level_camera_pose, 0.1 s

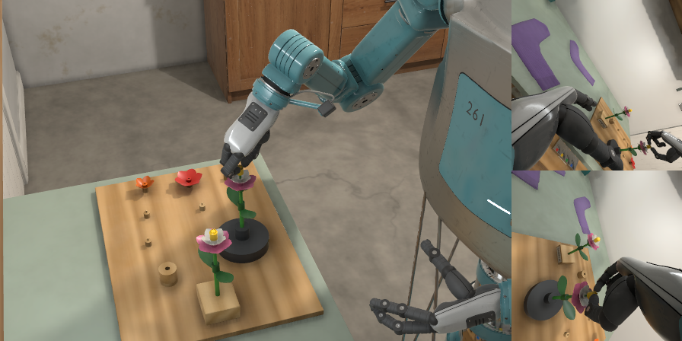R -41 734 943, -22 95 23, -64 3 -77, 2, tips 18 34 106, 19 57 109, 7 45 63. L 205 744 699, -68 -2 73, 68 -40 62, 96, tips 15 12 123, 21 -106 124, 4 -106 125. Camera 924, -1 62 79, 100 1 0
R490683486478595523436503423002t500500500i500500500m500500500 L551686425432498573568460562096t500500500i500500500m500500500

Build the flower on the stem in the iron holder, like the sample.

R490684486478595523436503423000t500504497i501495497m500500501
